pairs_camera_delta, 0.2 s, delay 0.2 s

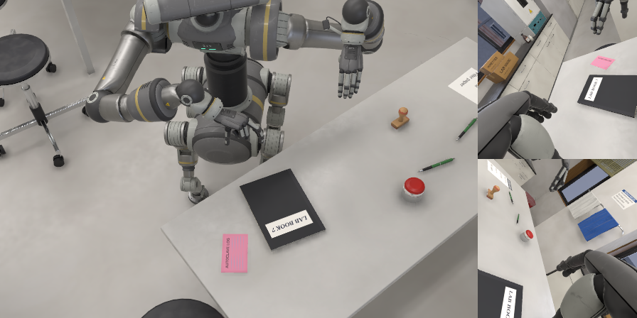R 14 -52 1469, 27 80 54, 94 -10 -32, 81, tips 13 -11 103, 20 89 104, 5 90 105, -9 33 56, -18 33 50. L 298 -221 1521, 4 61 79, 15 -78 60, 81, tips 13 10 103, 18 -89 104, 3 -90 105, -11 -90 102, -24 -88 86. Camera 1405, -4 -61 -79

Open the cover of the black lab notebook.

R: position x=-10 y=-9 z=+36 rotation rx=+13.2 ry=-4.7 rz=+1.3 thumb thumb_x=+0 thumb_y=+0 thumb_z=+0 middle middle_x=+0 middle_y=+0 middle_z=+0 ring ring_x=+0 ring_y=+0 ring_z=+0 little little_x=+0 little_y=+0 little_z=+0 | L: position x=+0 y=+0 z=+0
